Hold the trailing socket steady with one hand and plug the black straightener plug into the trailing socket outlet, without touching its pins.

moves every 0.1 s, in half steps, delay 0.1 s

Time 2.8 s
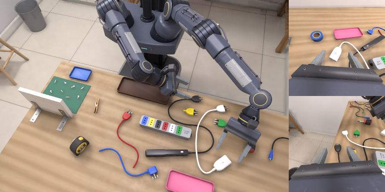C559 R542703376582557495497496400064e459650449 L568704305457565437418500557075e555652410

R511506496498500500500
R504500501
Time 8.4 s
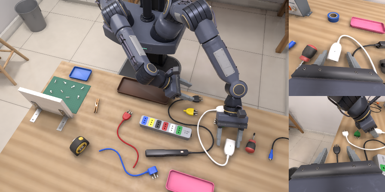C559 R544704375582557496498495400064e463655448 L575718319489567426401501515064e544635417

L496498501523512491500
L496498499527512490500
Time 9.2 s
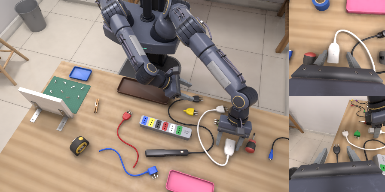C559 R544704375582557495498495400064e463655448 L574717318491591460407506535064e540648409

L498498502521510492500
L498498502513506495500
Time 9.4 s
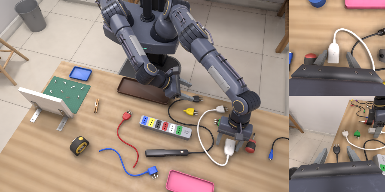C559 R544704375582557495498495400064e463655448 L574717318492595469408506540064e542653407

L498498502507504496500
hold
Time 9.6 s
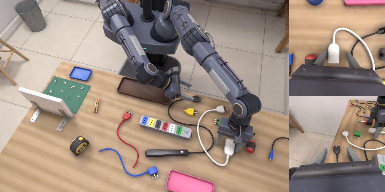C559 R544704375582557496498495400064e463655448 L574717318494596474409505542064e545658406

hold
hold
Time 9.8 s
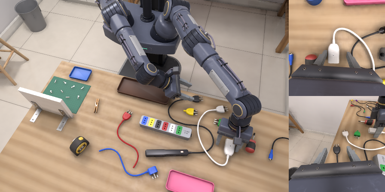C559 R544704375582557496498495400064e463655448 L574717318494597474410506542064e546659405

R501502504500500500484 L498498502498500500492
R505508503 L500498502498498500500
R509516502 L500498500
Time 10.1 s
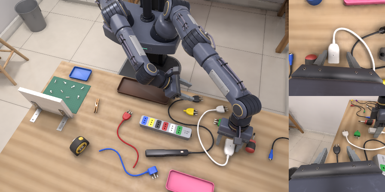C559 R544704375582557496498495400064e463655448 L574718318494596474410506542064e546659405

R513526501502500498500 L502500498498496502500
R517534503 L502502498498494502500
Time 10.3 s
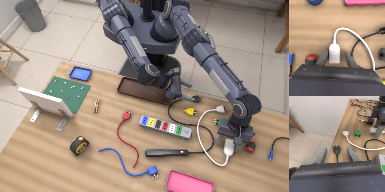C559 R545706375582558496498495400064e464657448 L574717318494596474409506541056e546659405

R521542502501500496500 L502502498496494501500
R519536502 L502500498496496501500
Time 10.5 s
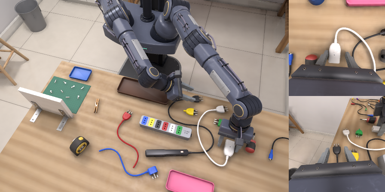C559 R547710375582557496498496400048e465660447 L574718317494596473408505539056e547660405

R515530503 L502500498498496500500
R511520502500500498500 L502500500498496500500
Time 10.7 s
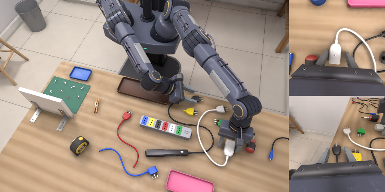C559 R549715375583556496498496400048e467664446 L575718316494596472408505538056e547660405

R505512503
L498496502
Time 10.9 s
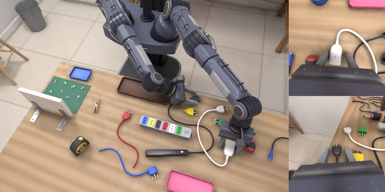C559 R551717375583555497498496400048e468667446 L575719316494596471407505536056e547660405

R501498504
hold
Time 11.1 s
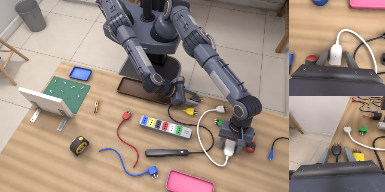C559 R551718375583555496498496400048e468667446 L575719316494595471407505536056e547660405

R499498504500500500460 L499498504500500500460
R499498504500500500460 L498498502500500500460
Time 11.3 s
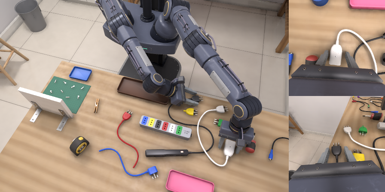C559 R551718375583555496498496400048e468668446 L575719316494595471407505536056e547660405

R498498502500500500460 L498498502500500500460
R498498502500500500460
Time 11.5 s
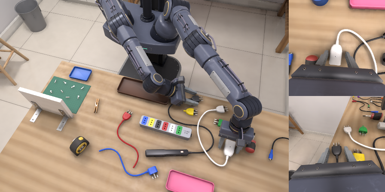C559 R551718375583555497498497400042e468668446 L575719316494596471407505536056e547661405

R498500502500500500490
R499500504500500500490
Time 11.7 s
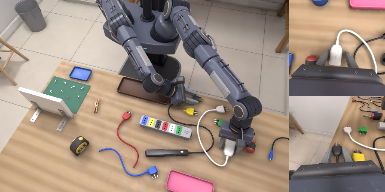C559 R551718375583555497498497400033e468668446 L575719316494596471407505536056e547661405

R499500504500500500490
L499496504500500500460
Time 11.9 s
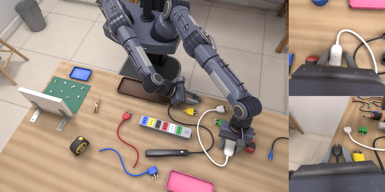C559 R551718375584555497498497400033e468668446 L575719316494596471407505536045e547661405

L499496504500500500490
L499496504500500500490
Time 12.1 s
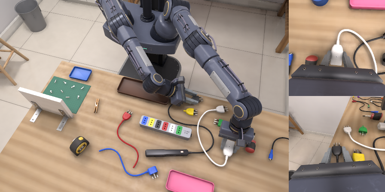C559 R551718375584555497498497400033e468668446 L575719316494596471407505536037e547661405

R499498504 L499496504498500500490
R497492505 L499494504
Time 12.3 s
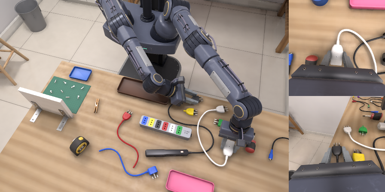C559 R551718375584555497498497400033e468668446 L575719316494596471407505536037e548661405

R497482505 L499488504500500500500
R496462503 L497480507
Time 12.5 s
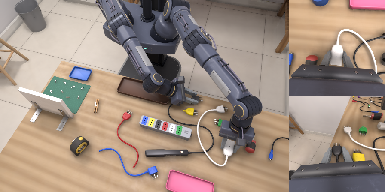C559 R551717375583555497498497400033e468668446 L575718316494595471407505536037e547660405

R496448503498504498500 L498472511
R496436499497510496500 L495460513498498500500
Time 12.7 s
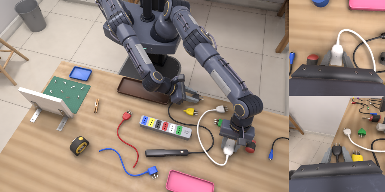C559 R551713375584555496498497400033e468666446 L575716316494595471407505536037e547659406

R497434496497516495500 L494452518
R498440492494524491500 L490444521496494499500
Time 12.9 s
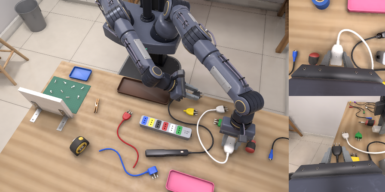C559 R551706375584554492493496400033e466660447 L575712317494595470407505535037e546656406

R500454490492530489500 L487442525492490500500e456442522
R499470488492532489500 L481444526488486502500e450440527
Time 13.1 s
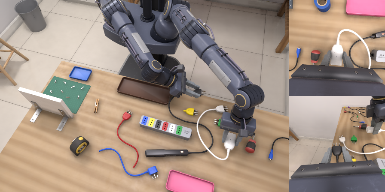C559 R551700373585550483483494402033e464652449 L573706320495595468406506533037e543650408

R501480485492532489500 L481448526488484502500
R501484484490534490500 L479454527486482501500
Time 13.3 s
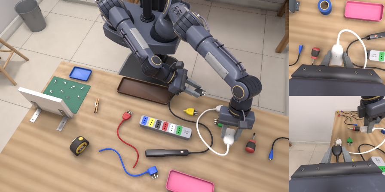C559 R551698372584546471471492405033e461647451 L572701322495593463404506527037e537643411

R501486485489534488500 L477460527484482501500
R499486488491534488500 L475464528484480501500
